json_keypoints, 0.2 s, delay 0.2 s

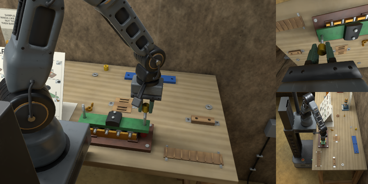R 266 -271 1002, 0 0 -100, 0 100 0, 23. Base. Camera -349 -308 1522, 80 8 -60, 13 -99 3
{"arm": {"points": [266.0, -271.0, 1121.8, 265.5, -292.4, 1001.7, 265.7, -249.2, 1001.8]}, "base": [0.0, 0.0, 0.000]}

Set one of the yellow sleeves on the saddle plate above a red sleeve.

{"arm": {"points": [265.9, -271.1, 1114.9, 265.5, -287.7, 994.8, 265.6, -254.1, 994.9]}, "base": [-0.1, 0.0, 0.000]}
